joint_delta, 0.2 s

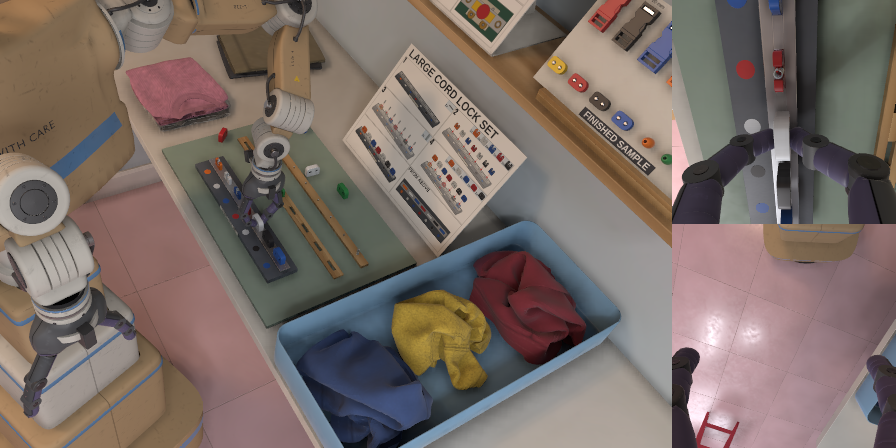R joints 121 11 -102 92 -83 29 79, 388 -130 350, 0 0 -100, 0 100 0, 126, tips 0 -74 146, 0 74 147. L joints 62 76 -102 120 -56 -22 17, 209 409 51, -1 -4 -100, 34 94 -5, 5, tips 0 10 145, 0 -11 145. Torso joints 560. Base. Camera 812 -316 1153, -33 57 -75, 77 63 14

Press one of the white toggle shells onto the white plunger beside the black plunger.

L499499500499501499499495t500494498i500508497 B500500500
